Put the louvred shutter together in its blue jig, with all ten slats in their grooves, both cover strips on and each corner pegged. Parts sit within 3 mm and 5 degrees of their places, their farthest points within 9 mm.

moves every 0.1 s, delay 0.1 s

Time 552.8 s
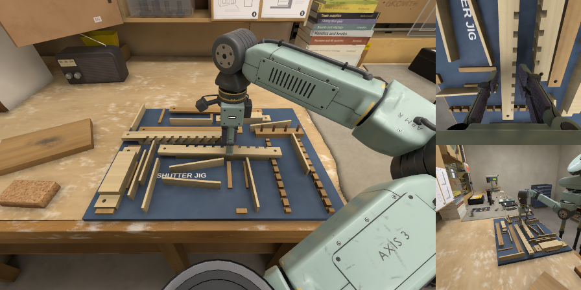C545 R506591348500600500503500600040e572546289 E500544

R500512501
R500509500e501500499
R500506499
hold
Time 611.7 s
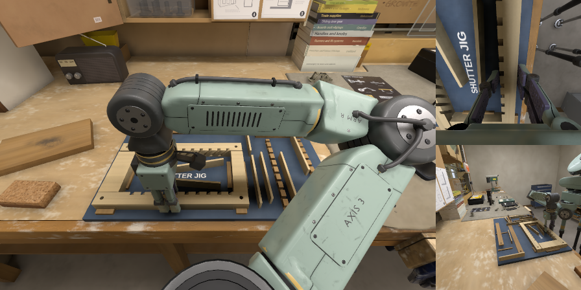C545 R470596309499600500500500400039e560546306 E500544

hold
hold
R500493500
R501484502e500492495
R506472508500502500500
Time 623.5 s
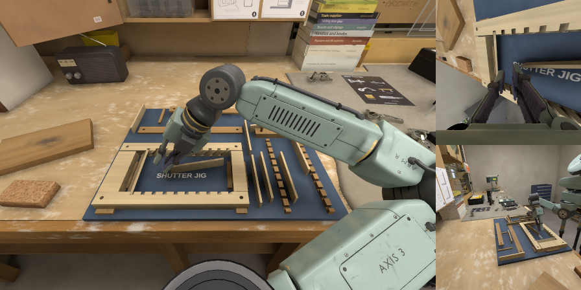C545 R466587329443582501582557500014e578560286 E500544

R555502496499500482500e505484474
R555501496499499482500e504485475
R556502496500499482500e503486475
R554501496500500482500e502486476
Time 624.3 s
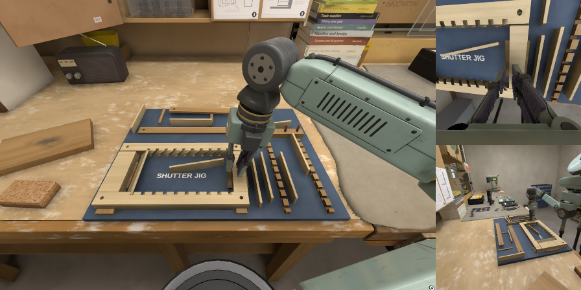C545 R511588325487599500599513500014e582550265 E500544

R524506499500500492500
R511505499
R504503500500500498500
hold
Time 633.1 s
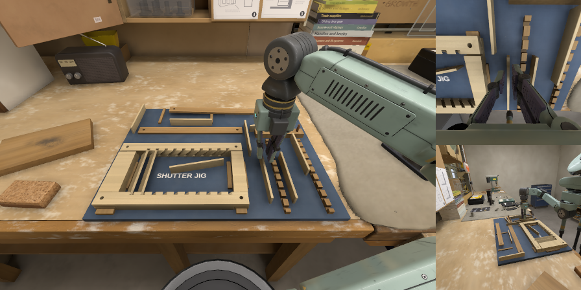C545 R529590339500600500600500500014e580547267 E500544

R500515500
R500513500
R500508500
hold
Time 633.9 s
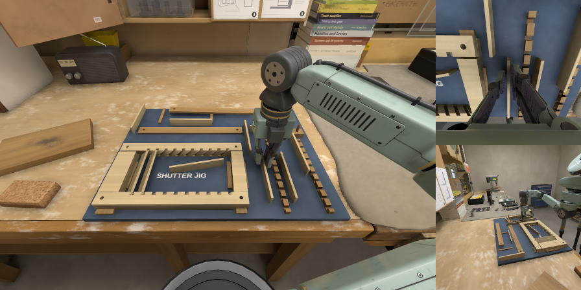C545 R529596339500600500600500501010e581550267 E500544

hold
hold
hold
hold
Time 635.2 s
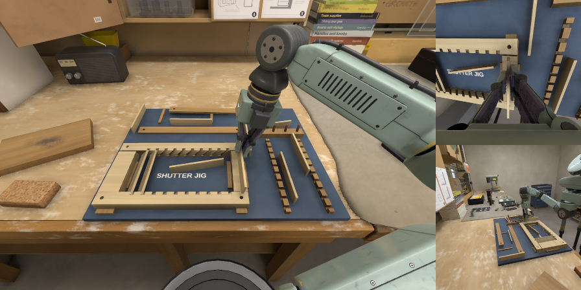C545 R510585340477597500597523500005e580550272 E500544

R449500503500500520500e501522517
R449500502500500520500e500524518
R450500502500500519500e499525519
R450500502500500519500e498525519
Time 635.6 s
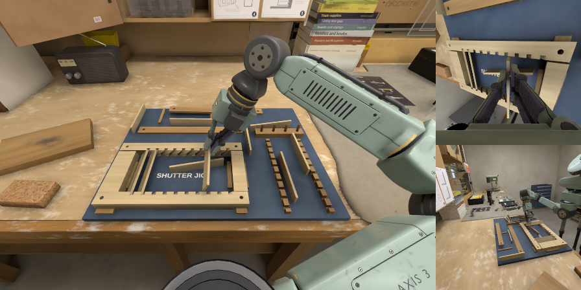C545 R490585341453588500588547500005e580558279 E500544

R451503502500500519500e498529518
R454506502500500518500e497529517
R467509502500500513500e499526511
R481510501500500508500e499518506
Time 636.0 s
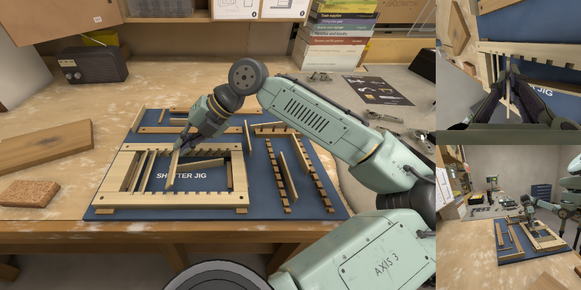C545 R471586341433574499574567500005e579568287 E500544

R492507500
R498503500
hold
hold
hold
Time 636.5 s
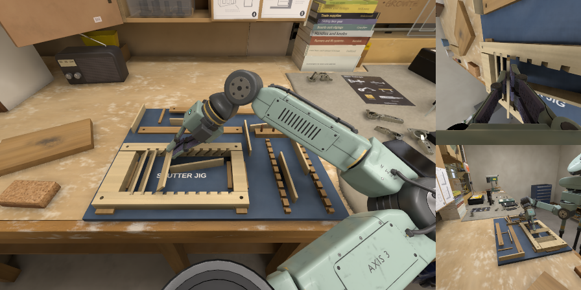C545 R468589342429571499571571500005e579573289 E500544

hold
R498502500
R495504500
R494505500
R495504500
R497504500
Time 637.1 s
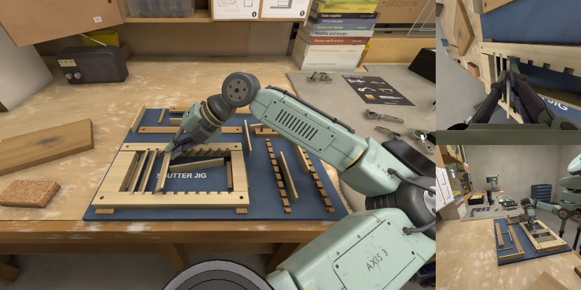C545 R466590342429571499571571500005e578573290 E500544

R498504500
R498504500
R497504500
R495506500
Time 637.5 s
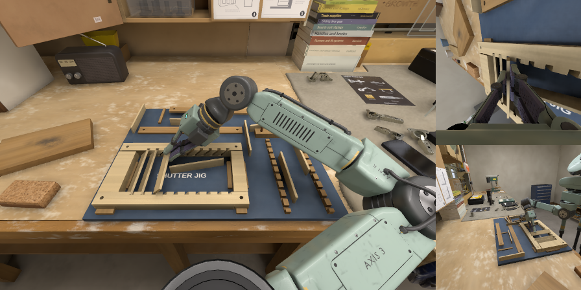C545 R465591342429571499571571500005e578574290 E500544

R492508500e499498503
R490510500e498497504
R490510500
R491509500
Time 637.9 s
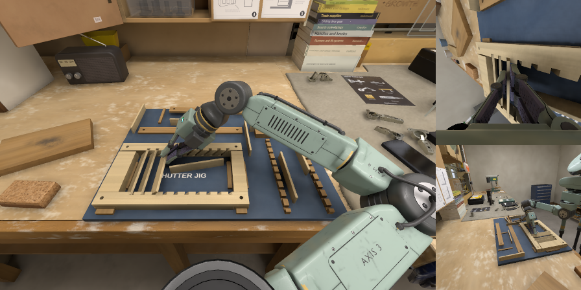C545 R462594342429571499571571500005e577574292 E500544

R494506500
R497503500
hold
hold
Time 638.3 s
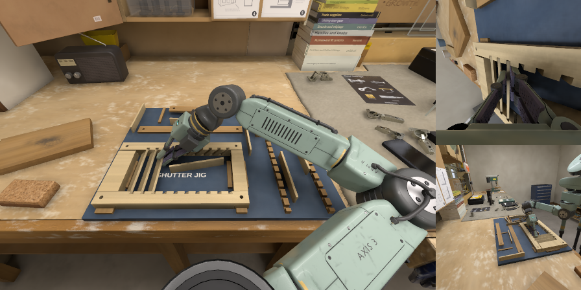C545 R459596342429571499571571500005e576574294 E500544

R500500500500500500510
R500500500500500500505
hold
hold
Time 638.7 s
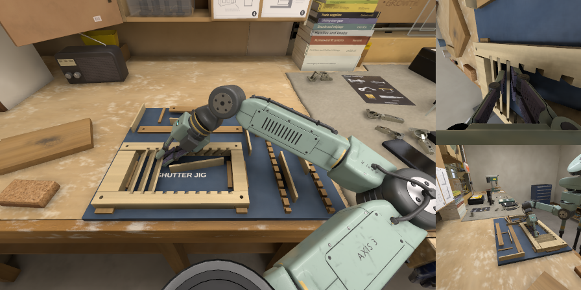C545 R459596341429571499571571500015e576574293 E500544

hold
hold
hold
hold
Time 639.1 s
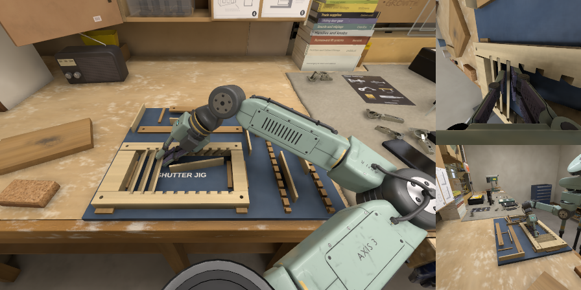C545 R459596341429571499571571500011e576574294 E500544

R505495500
R509489500500501500500
R510483500500504498500
R508483499500508495503e503474490
R507488499500512493500e502465487
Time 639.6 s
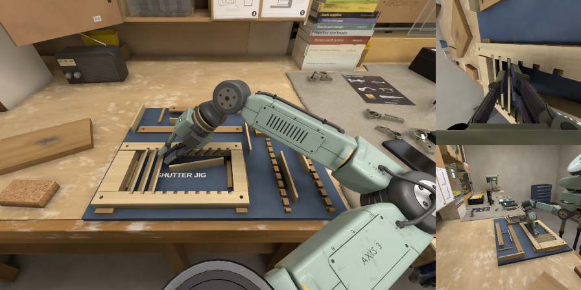C545 R462592342430571501571570499011e577572292 E500544

R508493499499515491500e501459484
R509498498498516491500e498461484
R509499498498517491500e496461484
R509500498497517491500e493461485
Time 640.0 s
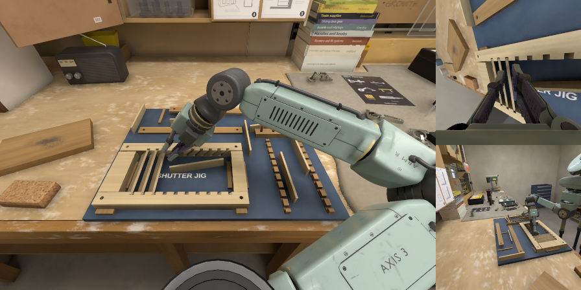C545 R466589341440579513577561483014e577557286 E500544

R509499499497517491500e492471492
R509500498496517491500e493485501
R509500498495517491500e495495509
R509500498495517491500e494499514
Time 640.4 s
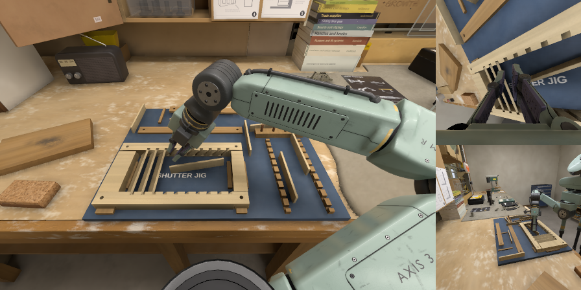C545 R469589340455587522578550461014e575545282 E500544

R509501498495517491500e493502517
R509501498494517492500e493504518
R509500498493517493500e492503518
R509500498493517493500e491499516
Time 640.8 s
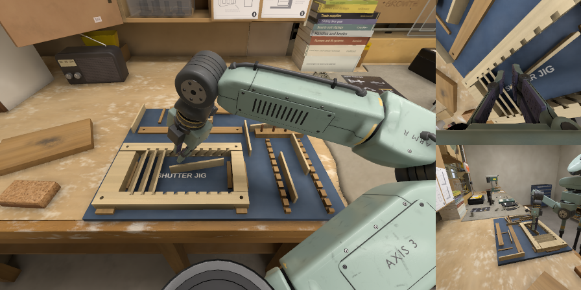C545 R473589339472593524571537440014e572546288 E500544

R509500497493517493500e490498516
R509501497492517493500e490498515
R508500497492517494500e491502516
R508500497492517495500e491498511
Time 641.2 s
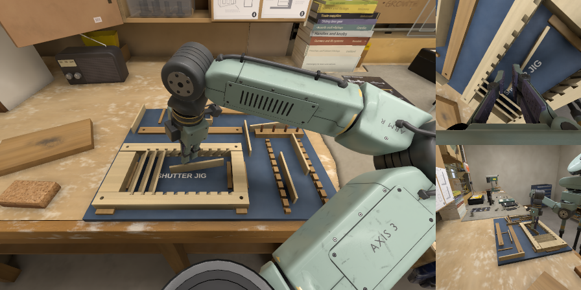C545 R477590338486597519556524421014e569546295 E500544

R509500497491517495500e493491505
R509501497491517496500e492486501
R508500497491517496500
R507500497492515497500
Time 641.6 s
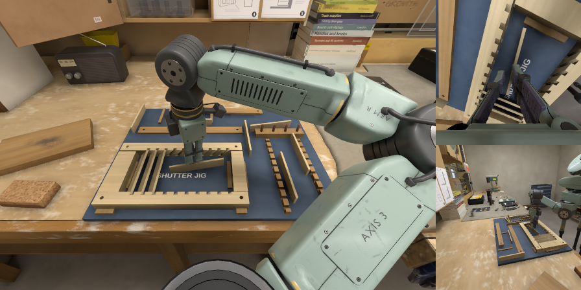C545 R481590337496600509536510407014e565543298 E500544

R506500498493512498500e498501504
Re500505504
hold
R500500499500500500500
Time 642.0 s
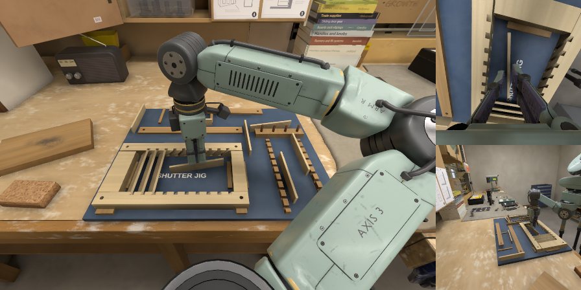C545 R483590336500600500520500402014e564542299 E500544

hold
R500501500
R500506500
R500511499
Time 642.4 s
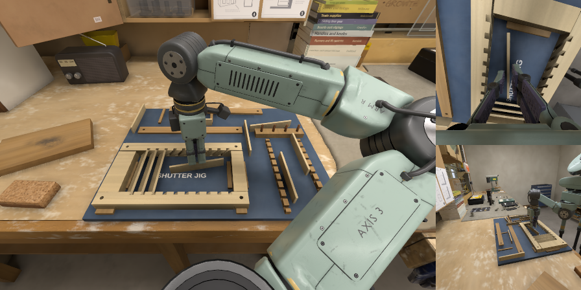C545 R483590336500600500520500402014e564542299 E500544

R500514499
R500513500
R500508500
R500503500
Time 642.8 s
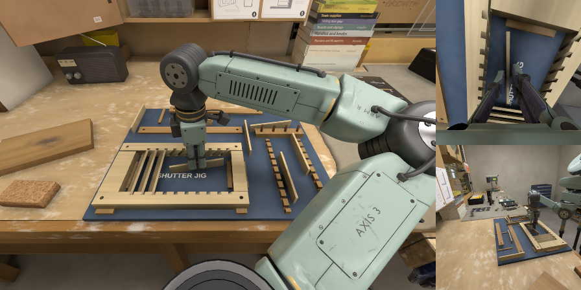C545 R483595336500600500520500402014e565545299 E500544

hold
R500500500500500500486
hold
hold
hold
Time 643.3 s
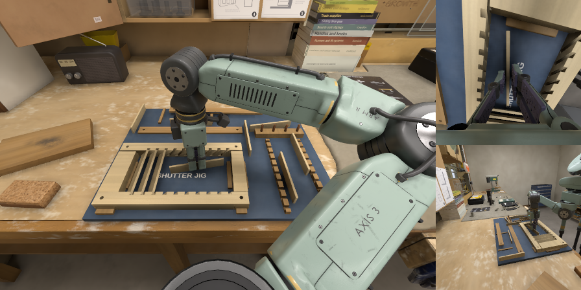C545 R483595336500600500520500402010e565545299 E500544

hold
hold
hold
hold
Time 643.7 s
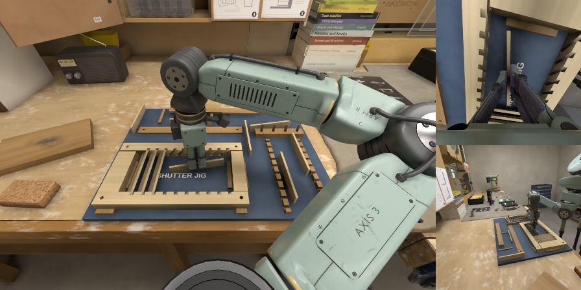C545 R483595336500600500520500402005e565545299 E500544

R500492500500499500500
R500484500500497500500
R499480500500490500500e497495501
R498482499500484500500e496497503
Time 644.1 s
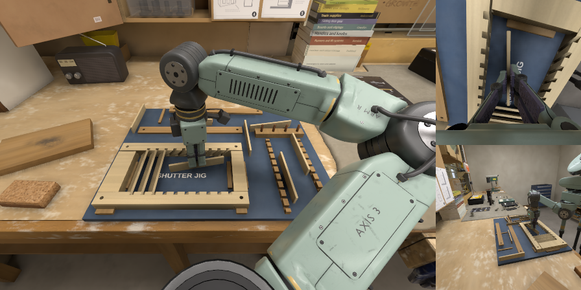C545 R483592336500600500522500402005e565545299 E500544

R498487499500481500500
R498491499500480500500
R498495499500479500500
R498497498500480500500
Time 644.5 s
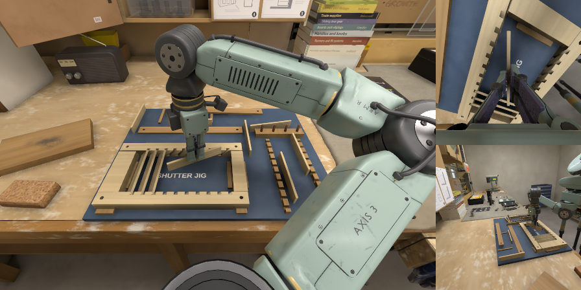C545 R482586335500600500546500411005e564546301 E500544

R499498498500480500500e498507506
R499499498500480499500
R498499499500480499500e498502504
R498500499500480500500e499494498
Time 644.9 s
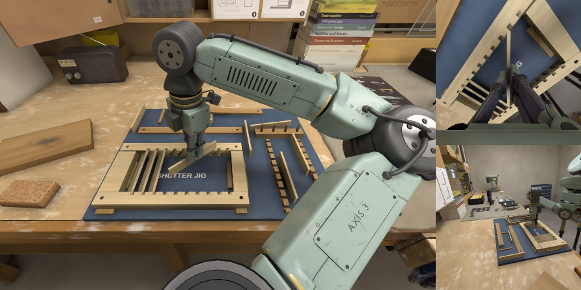C545 R482585335500600500569500428005e563549304 E500544

R498500499500480501500e501496497
R498500498500481501500
R498500498501480502500
R498500499501480503500e503504498
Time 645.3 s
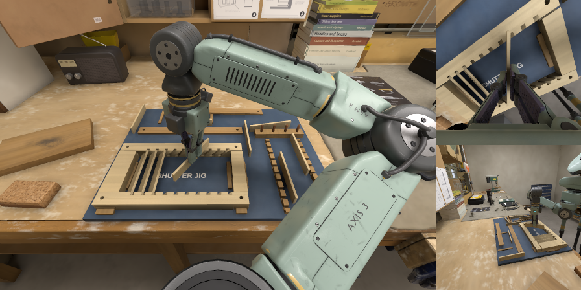C545 R481585334499600500587501450005e563549304 E500544

R497500498502481504500e506499492
R497500498502482506500e506505494
R496500498502482509500
R496500498501483511500
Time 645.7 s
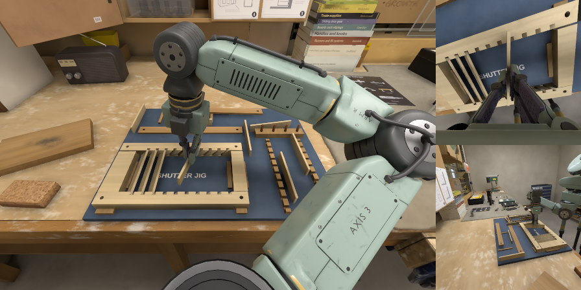C545 R480585333494600502597507476005e565551303 E500544

R496500497501486513500
R496500497501489516500e513534493
R495500498501493518500
R495499498500496519500
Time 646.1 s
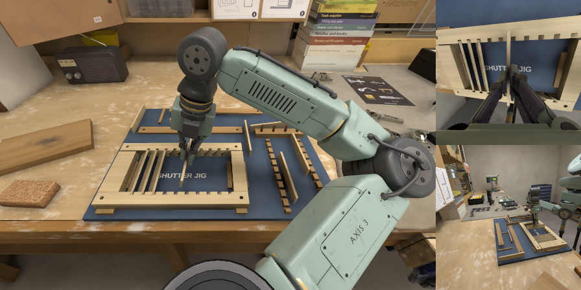C545 R478585332475597501597525497005e570564302 E500544

R495500497500499520500
R496500497500500520500
R496502497500500521500e508548482
R496503498499500519500e502552486
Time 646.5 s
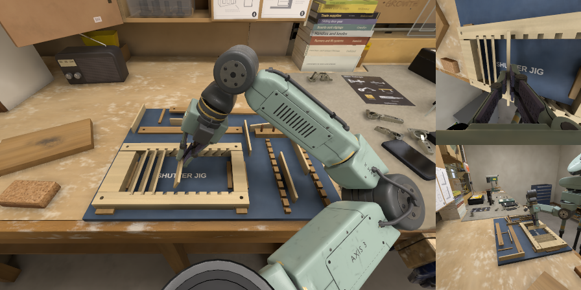C545 R476585331449586500586551500005e574582297 E500544

R496508498499500516500
R497510499500500511500
R501501501500500500500
R501500501
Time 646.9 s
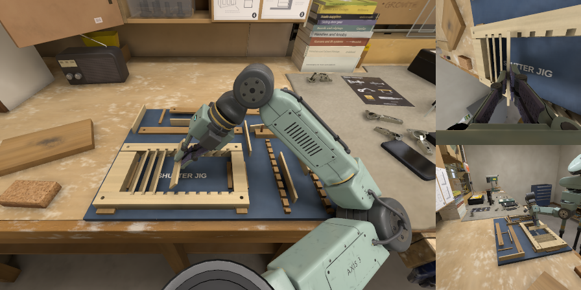C545 R475586331437578500578563500005e576593294 E500544

hold
hold
hold
Re503497497
Re504491495
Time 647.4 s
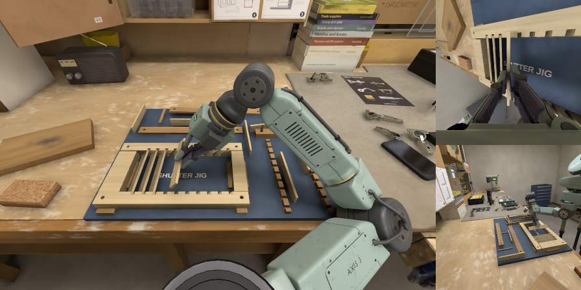C545 R475586331437578501578563501005e576593294 E500544

Re506486492
hold
hold
hold
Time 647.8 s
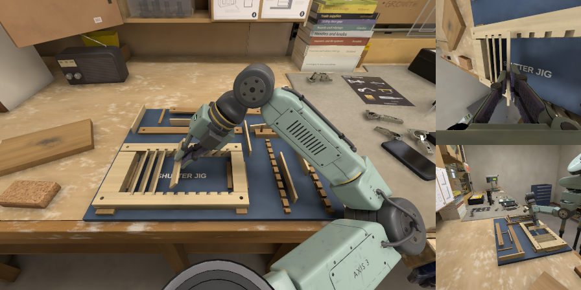C545 R475586331437578500578563500005e577589291 E500544

hold
hold
Re503493496
Re508479488
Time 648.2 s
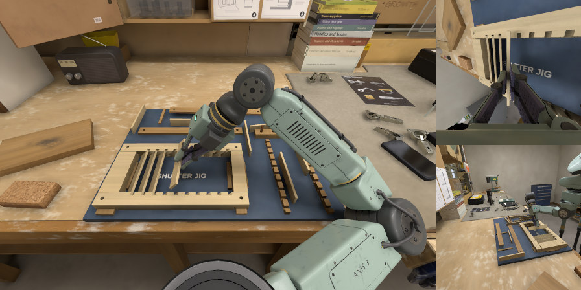C545 R475586331437578500578563501005e577589291 E500544

hold
hold
Re511453473
Re511437467
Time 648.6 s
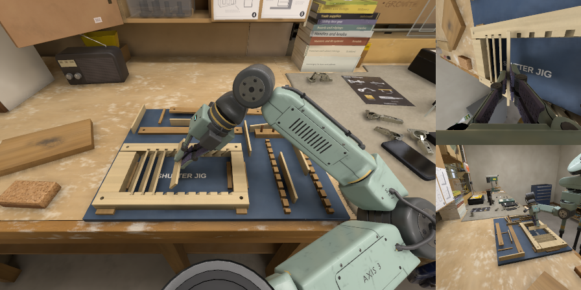C545 R475586331437578500578563501005e579584288 E500544

Re506447471
Re501466481
hold
hold
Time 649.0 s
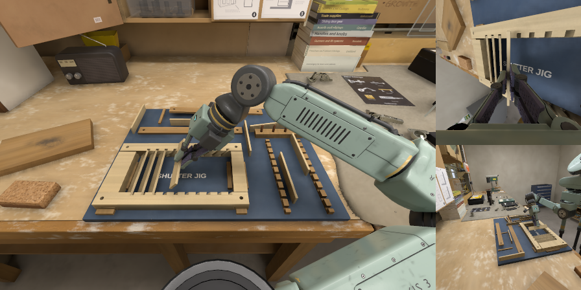C545 R475586331437578500578563500005e582563277 E500544

hold
hold
R499503499500500503500e502504496
R498506499500500506500e503513496
R498507499500500507500
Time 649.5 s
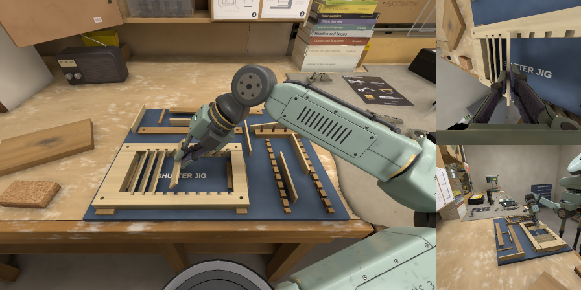C545 R475586331436577500577564501005e582562275 E500544

R498506500500500507500
R499504499
R499502500500500502500
hold
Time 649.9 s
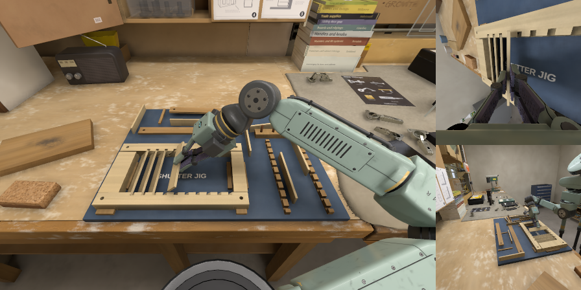C545 R474589330429571500571571500005e584569274 E500544

hold
R498502500
R496504500499500500500
R495505500
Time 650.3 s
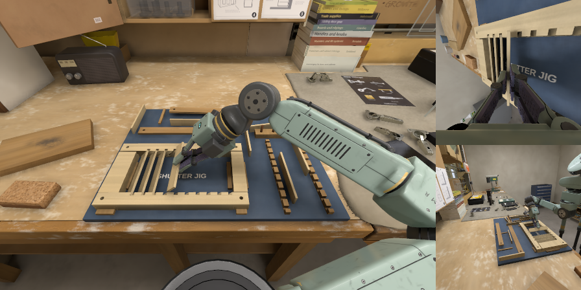C545 R474589331429571500571571500005e584570274 E500544

R496505500
R497504499
R497504500
R497504500
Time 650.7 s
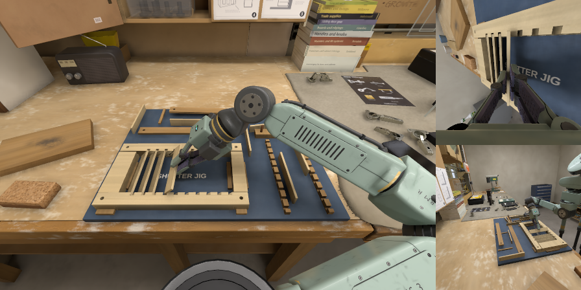C545 R472591330429571499571571500005e584570275 E500544

R497504500e499497501
R495505500
R493507500
R491510500
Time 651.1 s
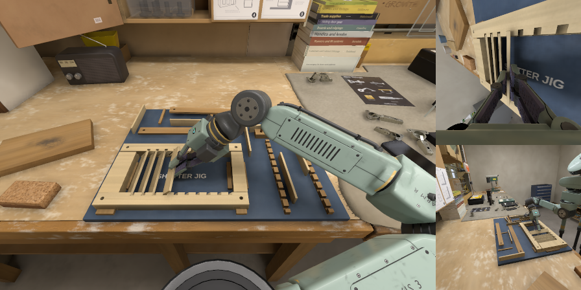C545 R470593331429571500571571500005e583570276 E500544

R490511500
R491509500
R494506500
hold
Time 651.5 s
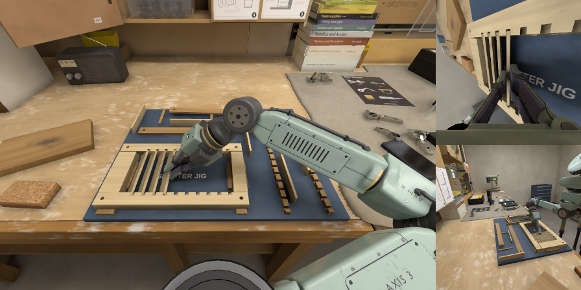C545 R466597330429570499570571500005e582571279 E500544

R499501500
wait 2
R500500500500500500510
R500500500500500500505
hold
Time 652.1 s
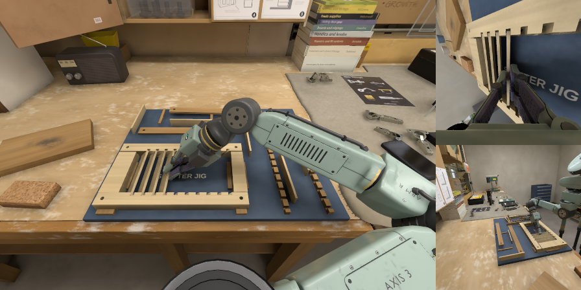C545 R466597330429570499570571500005e582571280 E500544

hold
hold
hold
R505495500e501495495
R510489501500500499500
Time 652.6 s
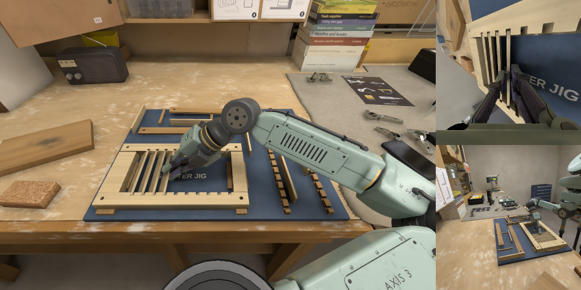C545 R466597330429570499570571500011e582571280 E500544

R517483506500500496500
R522481513500499492503
R531486521500499487500e494472504
R539493527500500483500e492468505
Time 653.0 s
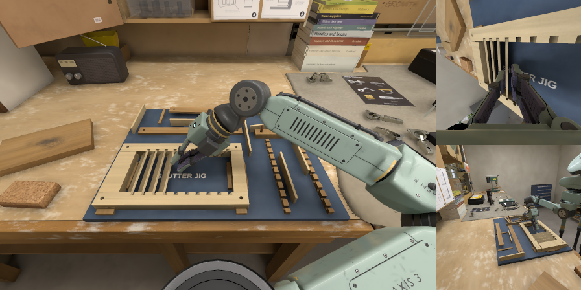C545 R474591334435576499576565500014e582566278 E500544

R543499529500500482500e490469506
R543501530500500481500e489471508
R545501532500500480500e487472510
R545501531501500480500e488483515
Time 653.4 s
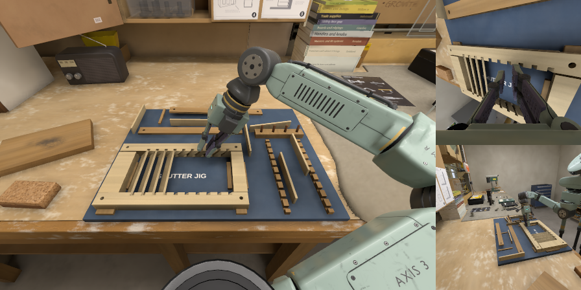C545 R491590346456590499590544500014e579554280 E500544

R544502530501500480500e489492518
R544502531501500480500e488490518
R544501531500500480500e485483516
R540501528500500482500e485481513
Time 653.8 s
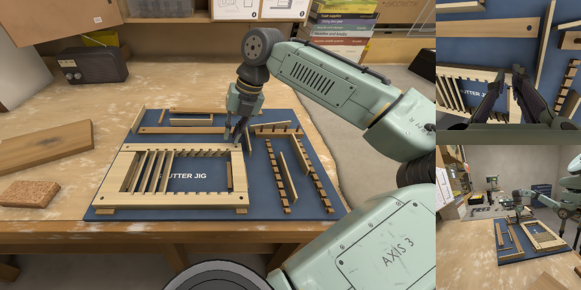C545 R510590358481598499598519501014e574549287 E500544

R532501522501500485500
R522501515501500490500
R510501507501500494500
R504501503
